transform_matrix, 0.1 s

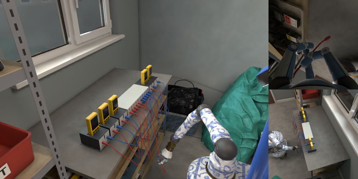R 467 -158 248, 30 33 -89, -94 25 -22, 17, tips 0 -7 141, -18 -10 95, -11 -19 139. Base. Camera 133 868 1501, 42 -78 -47, -89 -46 -4
matrix: -0.149 -0.942 0.299 0.467 -0.909 0.250 0.334 -0.158 -0.390 -0.222 -0.894 0.248; gripper: 0.017; thumb: 0.000 -0.007 0.141; index: -0.018 -0.010 0.095; middle: -0.011 -0.019 0.139
base: 0.000 0.000 0.000

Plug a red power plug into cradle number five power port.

matrix: -0.149 -0.942 0.300 0.487 -0.909 0.250 0.334 -0.151 -0.389 -0.223 -0.894 0.246; gripper: 0.018; thumb: 0.000 -0.007 0.140; index: -0.018 -0.010 0.096; middle: -0.001 -0.022 0.133
